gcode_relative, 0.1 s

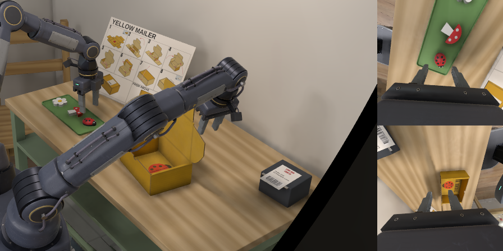R 596 -220 244, 3 34 -94, -100 10 0, 40. L 516 329 79, 0 -1 -100, 94 33 -1, 59. Base. Camera -441 -1343 1161, 56 65 -51, 78 -62 7

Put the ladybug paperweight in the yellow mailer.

G4 P0
